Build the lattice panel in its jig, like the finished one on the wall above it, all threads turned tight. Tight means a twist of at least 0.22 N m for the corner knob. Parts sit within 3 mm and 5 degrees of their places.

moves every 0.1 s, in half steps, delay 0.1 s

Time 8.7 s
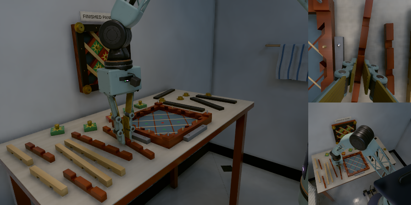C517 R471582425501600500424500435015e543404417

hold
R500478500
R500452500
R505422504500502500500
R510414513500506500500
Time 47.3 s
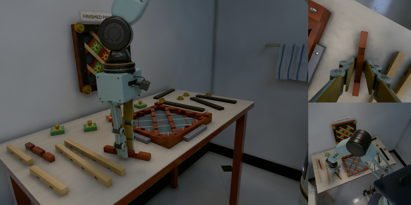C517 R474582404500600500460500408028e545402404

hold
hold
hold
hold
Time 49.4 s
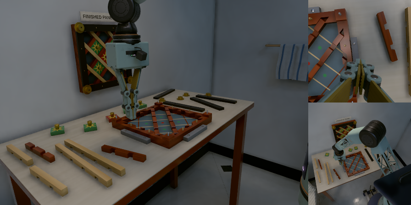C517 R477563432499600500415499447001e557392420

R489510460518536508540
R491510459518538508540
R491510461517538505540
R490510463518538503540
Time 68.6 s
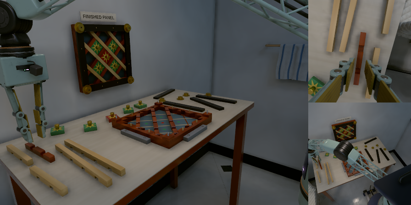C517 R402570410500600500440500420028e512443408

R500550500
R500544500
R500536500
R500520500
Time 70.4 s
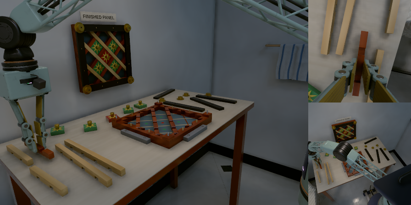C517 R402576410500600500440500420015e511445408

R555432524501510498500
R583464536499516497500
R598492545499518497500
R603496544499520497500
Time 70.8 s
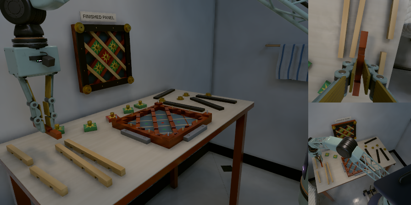C517 R413563415499600500434499425015e521429410

R603498544500520496500
R602500546501520494500
R603500544501520494500
R603500544500520496500
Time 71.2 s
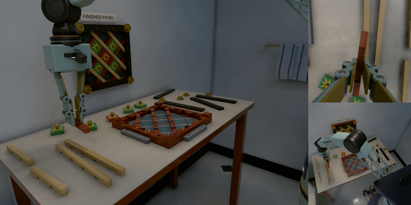C517 R434563424498600500424498435015e534413415

R603500544500518496500
R602500546500518496500
R600500545501520494500
R600498545502520494500
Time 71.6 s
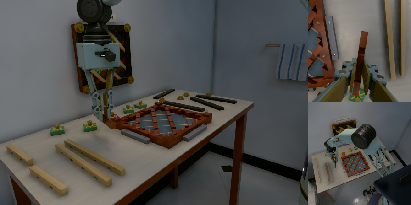C517 R455563433498600499416498446015e546401421

R603500544502520494500
R603500544502518496500
R602500546500520496500
R600500545500520496500
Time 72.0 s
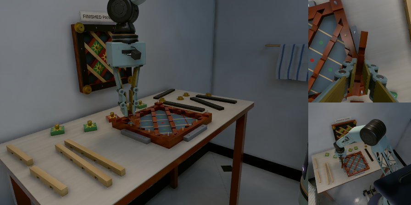C517 R474563441498600500409498458015e558392425

R600500545500520496500
R600500545502518496500
R600500545502520496500
R603500544501520494500
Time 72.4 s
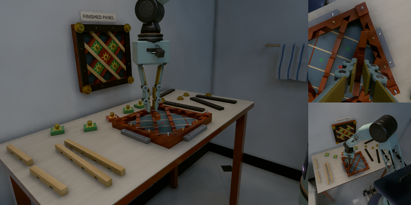C517 R498563452498600499404498472015e570385431

R603500544501520494500
R600504545502520496500
R595514543502518496500
R584528538502516496500
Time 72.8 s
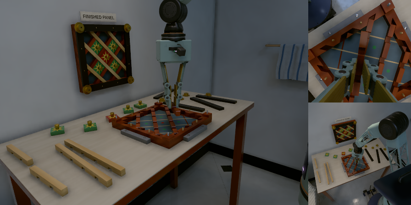C517 R519563461498600499401498487015e581380436

R552542525
R523546512502504494500
R503532503
hold
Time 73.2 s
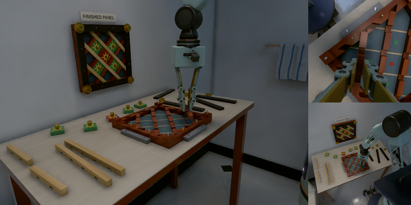C517 R532569466498600499400498494015e582381442

hold
hold
hold
hold
R500508500
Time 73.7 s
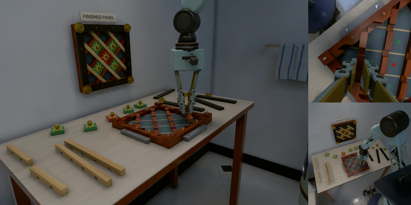C517 R532572466500600500400500494015e580382442

R500514500
R500518500
R502518501
R500520500
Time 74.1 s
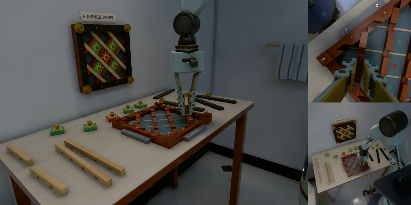C517 R532574467500600500400500494015e578384443

R500522500
R500520500
R500518500
R500510500
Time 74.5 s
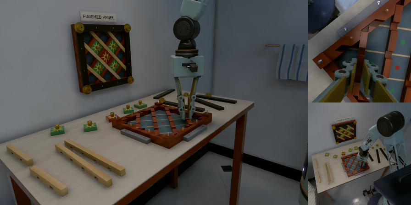C517 R532578467500600500400500494015e574386445

hold
hold
R500504500500500500510
hold
hold
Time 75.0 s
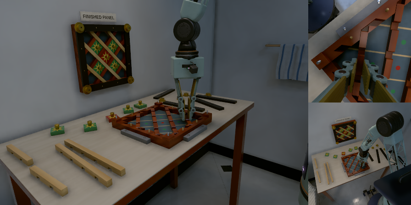C517 R532579467500600500400500495015e574386445

hold
hold
hold
R500500500
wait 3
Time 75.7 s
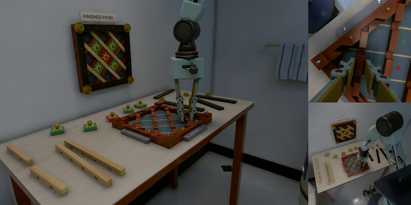C517 R532580467500600500400500494025e573387446

R500476500
R498448499
R489424491500496500500
R472422479500492500500
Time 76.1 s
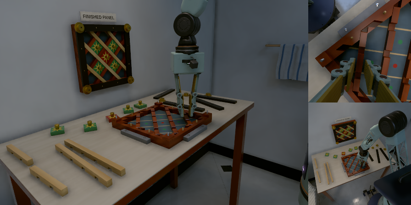C517 R532575467500600500400500494025e577384443

R448442460500486500500
R426470444500480500500
R412494436498476499500
R414500432498476499500
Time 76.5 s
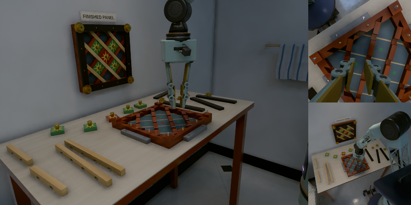C517 R520562458500600501401500483025e582379434

R414502432497476501500
R412502432497476501500
R411500433497476503500
R412502432497476503500
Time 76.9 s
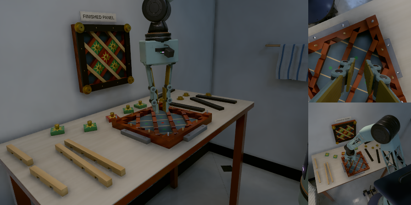C517 R504562446501600501405502469025e572383427

R413502434498476504500
R414504432498476504500
R414502432497476503500
R414502432497476503500
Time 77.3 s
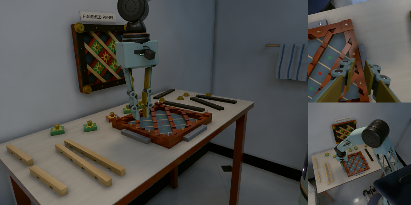C517 R486562432501600501412502453025e562389419

R411502433497476503500
R411502433498478504500
R413502434498478504500
R414504432498476504500
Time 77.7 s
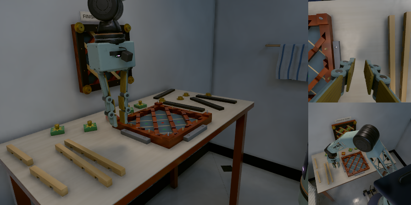C517 R466562417502600501422502438025e552396412

R415508435498476504500
R421514440498478504500
R444526458498484504500
R467532475496492505500
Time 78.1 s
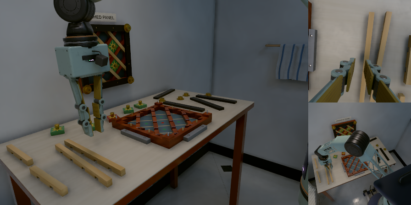C517 R449564404502600501433502426025e541405404

R486524492
R496510498498498504500
hold
R501502498499500502500
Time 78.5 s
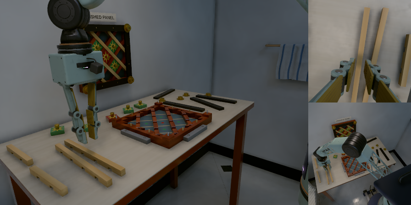C517 R447568402501600500435501424025e538409403

R500504500499502502503
R500520500
R501536503500500500500
R501550503
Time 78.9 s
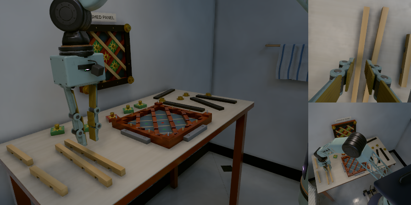C517 R447570402500600500435500424028e537409403

R499550502
R500544500
R500536500
R500518500
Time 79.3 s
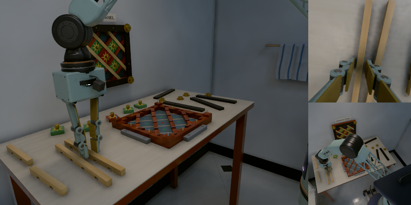C517 R447579403500600500435500424028e533414403

hold
hold
R500500500500500500472
R500500500
hold
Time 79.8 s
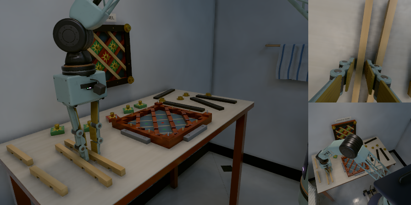C517 R447582403500600500435500424028e532415403

hold
hold
hold
hold
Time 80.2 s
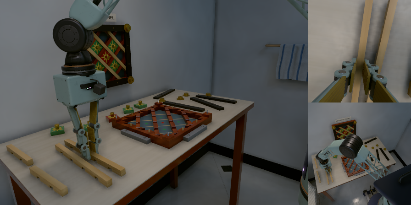C517 R447582403500600500435500424015e532415403

hold
R500474500
R502448501
R508418506500498500500
R517414516500494500500
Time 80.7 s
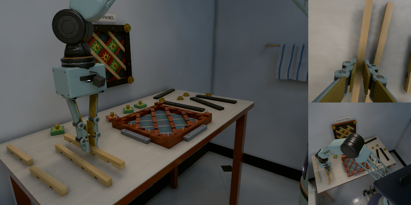C517 R447575403500600500435500424015e534412403

R541432537501484498500
R562464557499476497500
R577490570499472497500
R579496573499472497500
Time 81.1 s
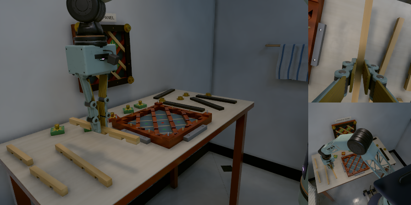C517 R457563411499600500445499416015e545402407

R579498573501470498500
R579500573503470497500
R581500574503470497500
R579502573502470496500
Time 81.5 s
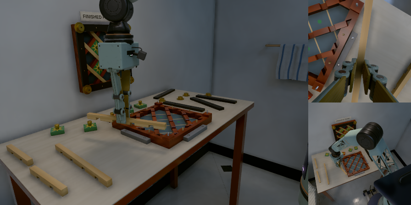C517 R473563426498600499464498407015e555394416

R579500573502470496500
R579500573502472496500
R579500573503472497500
R580502572504472495500
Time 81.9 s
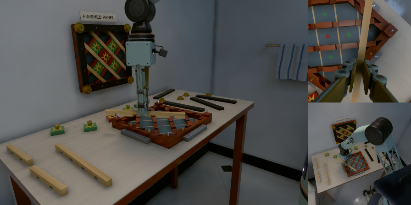C517 R490563442498600499485498401015e564388425

R574516567504472495500
R564532558502476496500
R540544539502484496500
R520544519
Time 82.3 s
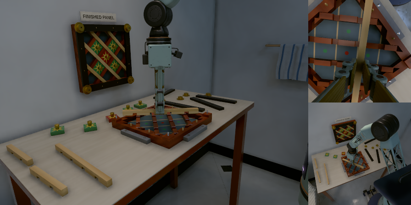C517 R505567455499600499504499400015e570386433

R505530504
hold
hold
hold
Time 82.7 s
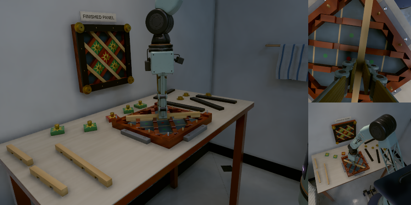C517 R506572456500600500505500400015e566388435

R501508498
R501514498
R498518499
R500516500
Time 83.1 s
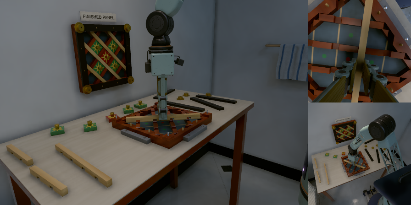C517 R506574456500600500505500400015e565389435

R500520500
R500522500
R498520499
R500516500
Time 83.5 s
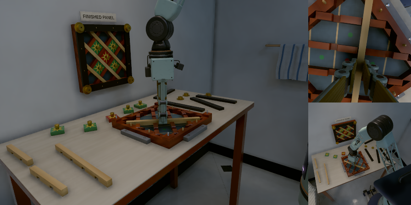C517 R506578456500600500505500400015e563391436

R500510500
hold
hold
R500500500500500500510
hold
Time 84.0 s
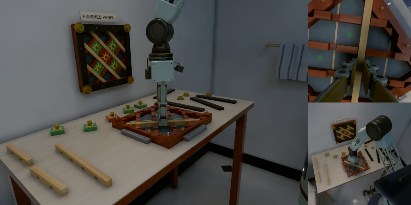C517 R506580456500600500505500400015e561393437

hold
hold
hold
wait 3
R500474500
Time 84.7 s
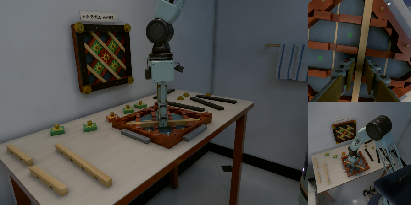C517 R506580456500600500505500400025e561393437

R497446497
R487420486500504500500
R469420471500510500503
R449442447500520500500
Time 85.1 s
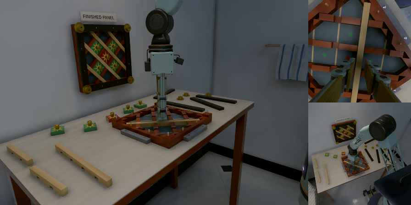C517 R505570455500600500504500400025e567388434

R428474430500526500500
R417498421499528497500
R417502419498528499500
R417502419499530502500
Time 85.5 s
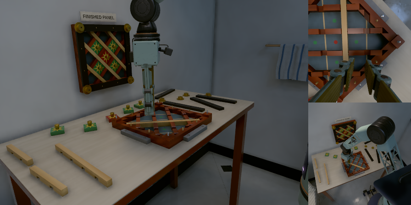C517 R491562442501600501487501401028e565387425

R417502419498530504500
R417502419497530503500
R419502419497528503500
R417502419497528503500
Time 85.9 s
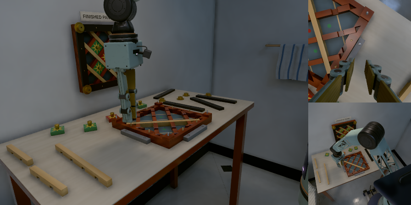C517 R477562428501600501469502405028e556393415

R417502421498530504500
R417502421498530504500
R419504419498528504500
R418506421498528504500
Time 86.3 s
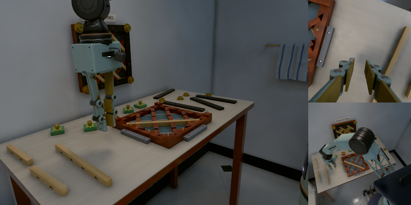C517 R457562409501600501447502415028e546401406

R423512426497526503500
R445526446497520503500
R468536469498512504500
R486526487
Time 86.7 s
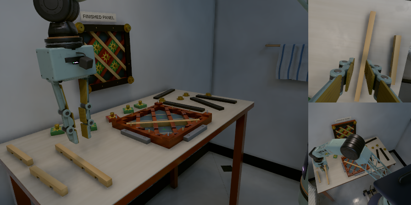C517 R443564395502600501434502425028e536410398

hold
hold
hold
R502522501
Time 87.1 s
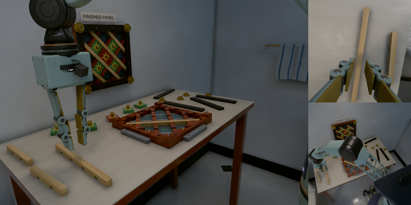C517 R441568393501600501431501428028e535412398

R500540500
R500554500
R500548500
R499542502
